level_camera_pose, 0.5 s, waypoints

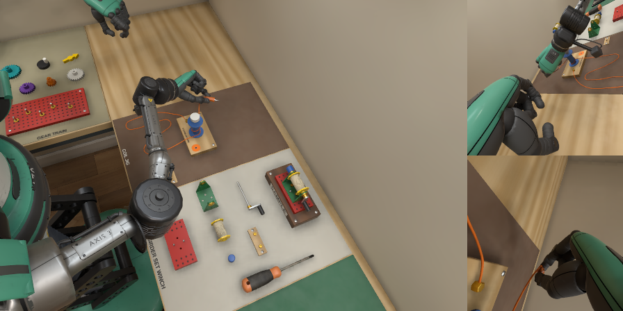R -42 719 616, 80 60 -1, 1 1 100, 0, tips 17 40 124, 16 60 125, 7 45 63, -10 43 56, -22 42 51. L -306 615 747, 23 97 -13, -86 26 44, 14, tips 18 -27 106, 17 -67 107, 6 -44 74, -10 -40 66, -22 -40 59. Base. Camera 785, 5 87 50, 100 -6 0
R490680404580560499501501600000t500500500i500500500m500500500r500500500l500500500 L424654437523597487414526544014t500500500i500500500m500500500r500500500l500500500 B500500500

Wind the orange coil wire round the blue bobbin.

R477679402584554500500501600000t501525489i506473487 Lt499500501m500500499l501500500
